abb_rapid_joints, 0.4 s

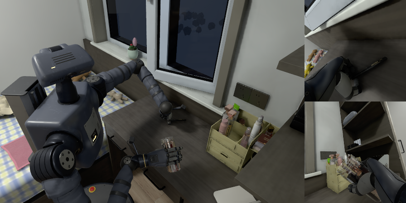R joints 24 24 -73 122 120 67 -58, 468 39 139, 73 59 -35, 64 -42 64, 38, tips 15 21 125, 20 85 128, 4 63 125, -12 79 121, -28 82 109. L joints 90 61 -121 109 55 -90 155, 453 414 -5, 11 1 -99, 10 -100 0, 11, tips 18 -29 106, 18 -66 108, 6 -44 74, -10 -40 66, -21 -39 60. Torso joints 604. Base. Camera 402 -620 880, -5 82 -57, 100 6 0
T_ROB_R: MoveAbsJ [24.2,24.1,-73.5,121.5,119.6,66.9,-58.3], vmax, fine, tool0;
T_ROB_R: g_MoveTo 37.9;
T_ROB_R: Set_thumb [14.9,21.0,125.4];
T_ROB_R: Set_index [20.2,84.5,127.9];
T_ROB_R: Set_middle [3.7,63.2,125.5];
T_ROB_R: Set_ring [-12.5,78.7,121.2];
T_ROB_R: Set_little [-28.1,81.7,109.0];
T_ROB_L: MoveAbsJ [90.0,61.0,-121.4,109.3,55.2,-90.2,155.2], vmax, fine, tool0;
T_ROB_L: g_MoveTo 10.9;
T_ROB_L: Set_thumb [17.9,-28.7,106.4];
T_ROB_L: Set_index [17.6,-65.7,107.6];
T_ROB_L: Set_middle [6.2,-43.6,73.9];
T_ROB_L: Set_ring [-9.7,-40.1,65.7];
T_ROB_L: Set_little [-20.9,-39.1,59.7];
Set_torso [603.9];
Set_base [0.0,0.0,0.0];

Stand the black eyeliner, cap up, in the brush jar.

T_ROB_R: MoveAbsJ [24.3,24.1,-73.5,121.6,119.8,66.9,-58.5], vmax, fine, tool0;
T_ROB_R: g_MoveTo 22.7;
T_ROB_R: Set_thumb [15.4,53.8,118.1];
T_ROB_R: Set_index [20.4,70.6,127.3];
T_ROB_R: Set_middle [4.2,54.2,122.2];
T_ROB_R: Set_ring [-12.5,79.1,121.6];
T_ROB_R: Set_little [-27.6,74.6,109.8];
T_ROB_L: MoveAbsJ [89.8,60.9,-121.5,109.0,55.3,-89.9,155.1], vmax, fine, tool0;
T_ROB_L: g_MoveTo 3.6;
T_ROB_L: Set_thumb [17.9,-33.7,106.3];
T_ROB_L: Set_index [18.6,-60.7,107.6];
T_ROB_L: Set_middle [6.1,-43.6,74.0];
T_ROB_L: Set_ring [-9.7,-40.0,65.7];
T_ROB_L: Set_little [-21.4,-39.2,58.9];
